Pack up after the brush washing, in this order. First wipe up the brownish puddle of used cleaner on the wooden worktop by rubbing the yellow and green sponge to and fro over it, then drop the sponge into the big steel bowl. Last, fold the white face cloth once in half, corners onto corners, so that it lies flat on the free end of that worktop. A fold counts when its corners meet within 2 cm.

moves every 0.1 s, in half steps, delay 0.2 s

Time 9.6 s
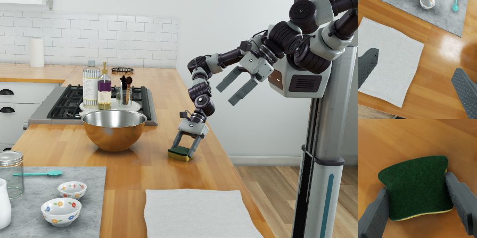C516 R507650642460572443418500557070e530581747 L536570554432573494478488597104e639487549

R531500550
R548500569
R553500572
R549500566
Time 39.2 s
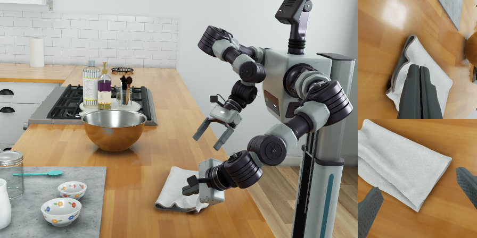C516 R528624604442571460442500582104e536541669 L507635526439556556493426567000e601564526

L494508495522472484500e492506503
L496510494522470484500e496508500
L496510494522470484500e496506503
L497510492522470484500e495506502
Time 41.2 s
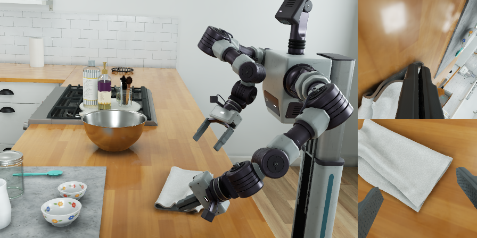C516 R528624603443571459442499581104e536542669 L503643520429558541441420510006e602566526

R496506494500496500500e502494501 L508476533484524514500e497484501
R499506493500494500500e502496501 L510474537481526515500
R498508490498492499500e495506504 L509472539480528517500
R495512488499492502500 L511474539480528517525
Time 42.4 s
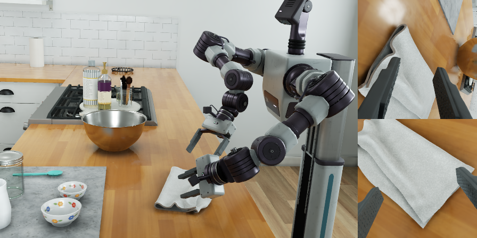C516 R524632594450571451429500571104e532547672 L507635536438555556487423562045e601558526

R496518482500490500500e483544511 L508498515480528517500
R493516483500490500500e484542514 L509498514480528517500
R495514488499492502500 L509498514480528517500
R497514492499494502500 L507500513480530517500
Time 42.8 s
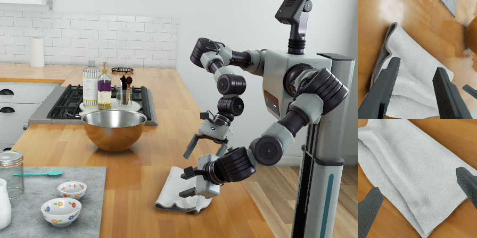C516 R522636590454571447424499565104e529553675 L507635538443556560509432573045e597557527

R501512494498494499500 L507500513480528517500
R499512493498494499500 L507500513478528516500
R497512496500496500500 L509500514479528514500
R499514497500496500500 L507500513481528515500
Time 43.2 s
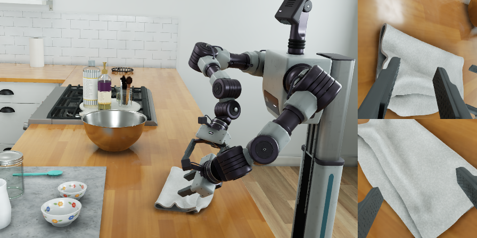C516 R521639588456571445421499561104e528558676 L508636540449559563532445577045e593555529

R502514496 L507502513480528517500
R503514499 L507502513480530517500
R502512501 L507500513480530517500
R501514503e496526503 L508502511480528517500
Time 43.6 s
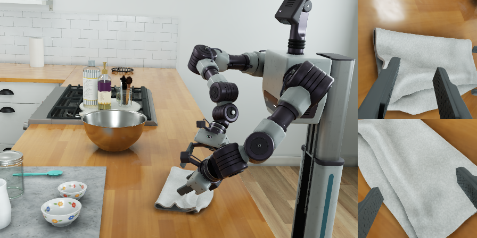C516 R521643586458571444420499560104e527561676 L509637542455562564553461576045e589553530

R502514501e495534502 L508502511480528517500
R501514503e495534504 L508502511478528516500
R501512503e500524504 L508502511478528516500
R504508502 L505500512481526515500
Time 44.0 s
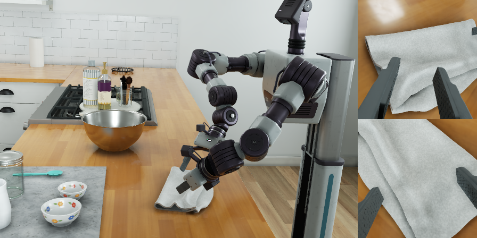C516 R521646586458571444420499560104e527565677 L510638544460566563571479567045e584550532

R504506502 L506500510484524514500
R504508502 L507502508486520511500
R501508503 L505500507489516508500
R501508503 L502498505492512507500
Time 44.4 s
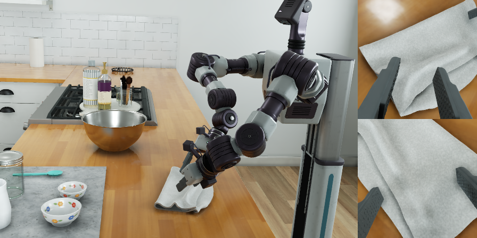C516 R521648586458571444420499560104e526568677 L511638545464570561583495555045e580547535

L503498504
hold
hold
hold
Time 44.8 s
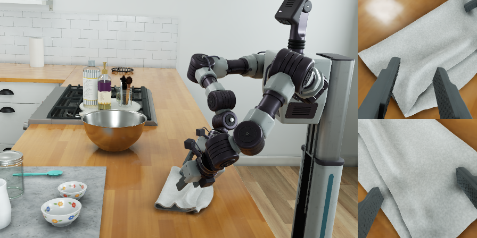C516 R521649586457571444420499560104e526569677 L511639545465572560587501549045e578545537

L503512504
L503528504
L503540504
L502542501
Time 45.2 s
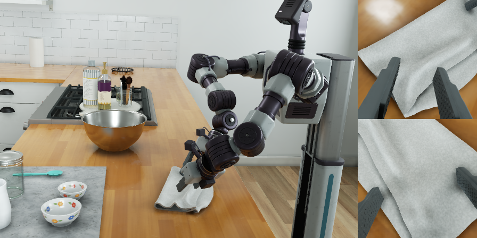C516 R521649586457571444420499560104e526569677 L511641546466572560587500549045e578546537

L504536502
L504528502
L503514504500498500500
hold
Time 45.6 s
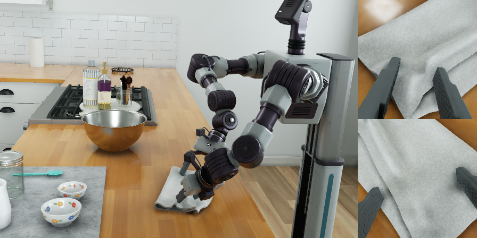C516 R521649586457571444420499560104e526569677 L511649545466572561587500549045e576553536

L501498503
L503498504500500500490
hold
L500498504
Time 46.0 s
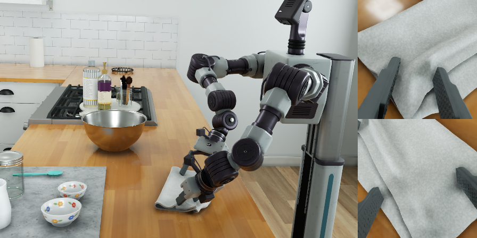C516 R521649586457571444420499560104e526569677 L511650545465572560587500550045e576554536

hold
hold
hold
hold
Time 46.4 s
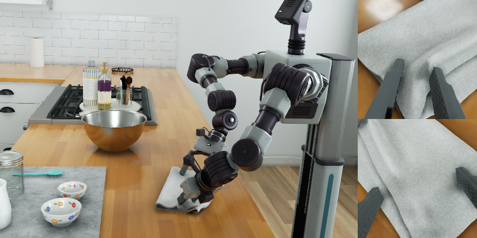C516 R521649586457571444420499560104e526569677 L511650546465572560587500550035e576555536

hold
hold
hold
hold
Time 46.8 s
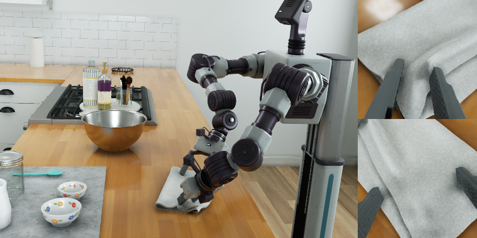C516 R521649586457571444420499560104e526569677 L511650546465572560587500550035e576555536

hold
hold
hold
hold
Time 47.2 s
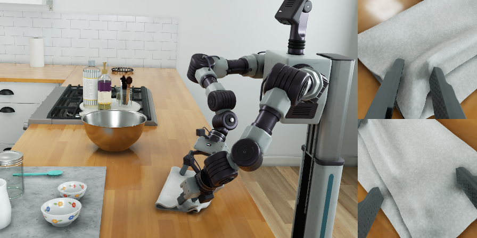C516 R521649586457571444420499560104e526569677 L511650546465572560587500550035e575555536

hold
hold
hold
hold
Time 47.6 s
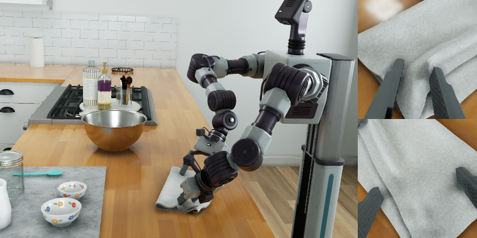C516 R521649586457571444420499560104e526569677 L511650546465572560587500550035e575555536

hold
hold
hold
hold
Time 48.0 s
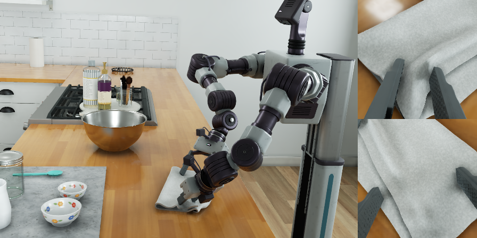C516 R521649586457571444420499560104e526569677 L511650546465572560587500550035e575555536

hold
hold
hold
hold
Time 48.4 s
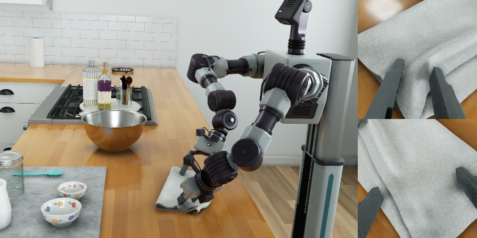C516 R521649586457571444420499560104e526569677 L511650546465572560587500550035e576555536

hold
hold
hold
hold
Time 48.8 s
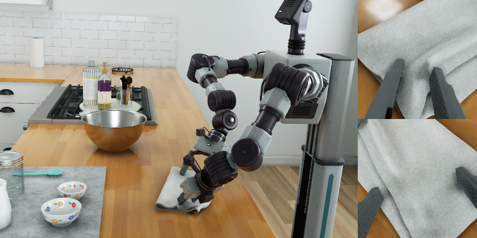C516 R521649586457571444420499560104e526569677 L511650546465572560587500550035e576555536

hold
hold
hold
hold
